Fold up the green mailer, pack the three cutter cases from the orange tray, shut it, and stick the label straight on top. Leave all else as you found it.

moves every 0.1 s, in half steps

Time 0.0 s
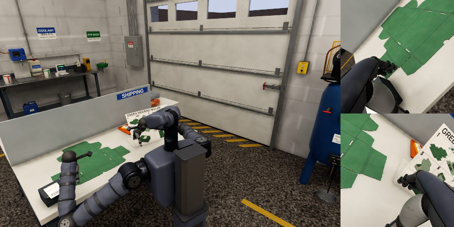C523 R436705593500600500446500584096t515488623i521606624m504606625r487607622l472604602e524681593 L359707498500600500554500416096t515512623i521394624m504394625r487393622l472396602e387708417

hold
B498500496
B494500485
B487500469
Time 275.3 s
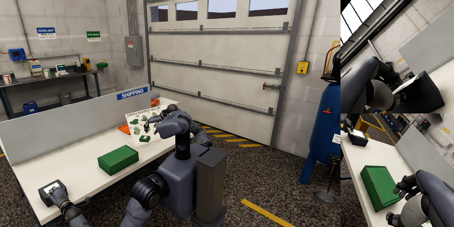C523 R466672567475597501403475503039t515520624i521574625m504574625r488574621l472576610e553688589 L338723478434550556538587468012t515466625i521438625m504439625r488439622l472437609e437739393

Lt500495500i500504500m500505500r500505500
Lt500495500i500504500m500505500r500505500l500504500
Lt500495500i500504500m500505500r500505500l501505500
Lt500495500i500504500m500505500r500505500
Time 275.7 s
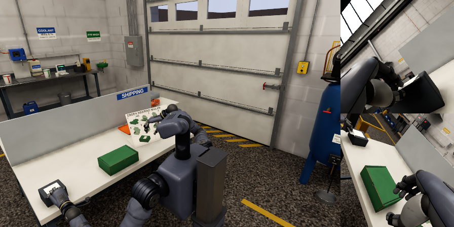C523 R466672567475597501403475503039t515520624i521574625m504574625r488574621l472576610e553688589 L338723478434550556538587468002t515461625i521443625m504445626r488445622l472443609e437739393

Lt500498499i500504500m500500499r500505500l500505500
Lt500499499i500505500m500500499
Lt500497499i500502500m500502499r500501500l500503500
Lt501490497i500502499m500504499r500502499l500503500
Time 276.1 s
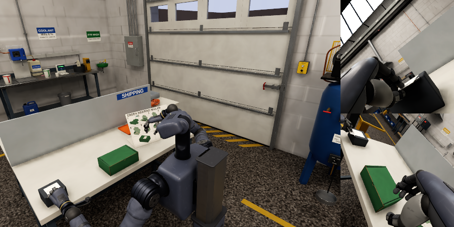C523 R466672567475597501403475503039t515520624i521574625m504574625r488574621l472576610e553688589 L338723478434550556538587468001t515462625i521446626m504445625r488448622l472447609e437739393

L500502500t502483494i499505497m501505498
Lt502480492i499508496m501506497r500503498
L502498498t502482493m501507497r501504498
L508486495t502484494
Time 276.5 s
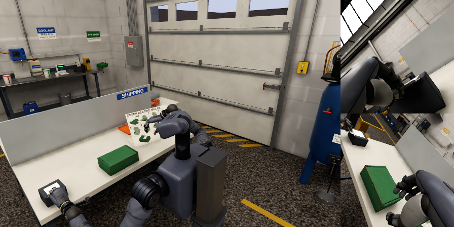C523 R466672567475597501403475503039t515520624i521574625m504574625r488574621l472576610e553688589 L338722478433550556538587468000t515458624i521446625m504445625r487447622l472449609e437738393

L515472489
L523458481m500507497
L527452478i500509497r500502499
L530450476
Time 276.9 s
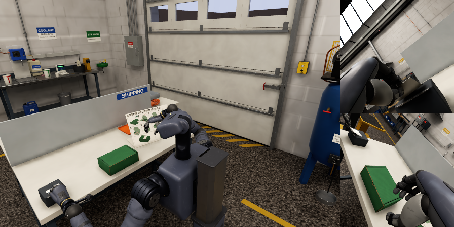C523 R466672567475597501403475503039t515520624i521574625m504574625r488574621l472576610e553688589 L343713474434550556538586468000t516456624i521445625m504447625r488451620l472449609e438738390

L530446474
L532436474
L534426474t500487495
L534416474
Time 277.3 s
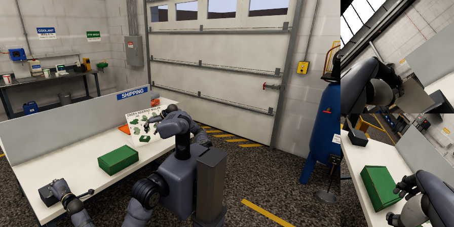C523 R466672567475597501403475503039t515520624i521574625m504574625r488574621l472576610e553688589 L350698468434550556538587468000t516456624i521445625m504447625r488451620l472449609e439736385

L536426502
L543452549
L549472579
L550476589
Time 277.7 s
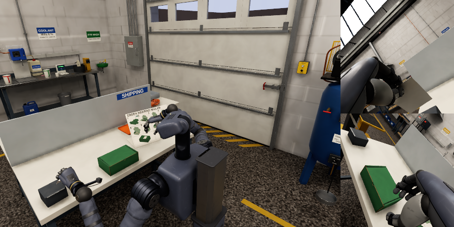C523 R466672567475597501403475503039t515520624i521574625m504574625r488574621l472576610e553688589 L360688479434550556539586468000t516456624i521445625m504447625r488451620l472449609e436739395

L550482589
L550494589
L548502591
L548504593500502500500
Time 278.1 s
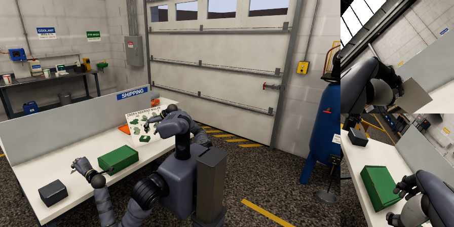C523 R466672567475597501403475503039t515520624i521574625m504574625r488574621l472576610e553688589 L370687500434550556538587468000t516456624i521445625m504447625r488451620l472449609e436745417

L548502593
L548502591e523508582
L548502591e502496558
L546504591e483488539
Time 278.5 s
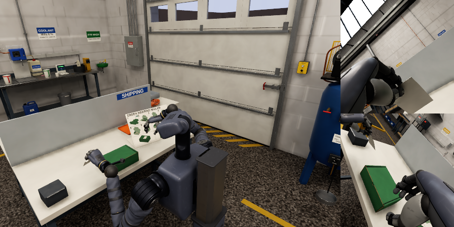C523 R466672567475597501403475503039t515520624i521574625m504574625r488574621l472576610e553688589 L381687520434550556538586467000t516456624i521445625m504447625r488451620l472449609e440746435

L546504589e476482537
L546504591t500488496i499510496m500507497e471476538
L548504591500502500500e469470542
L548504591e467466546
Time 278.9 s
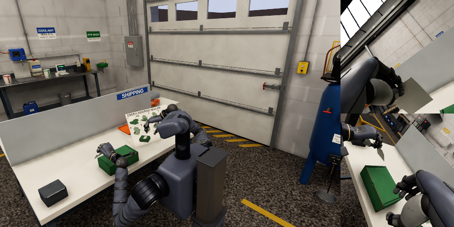C523 R466672567475597501403475503039t515520624i521574625m504574625r488574621l472576610e553688589 L392688540434550556538587467000t516457624i521445625m503447625r488451620l472449609e434741444

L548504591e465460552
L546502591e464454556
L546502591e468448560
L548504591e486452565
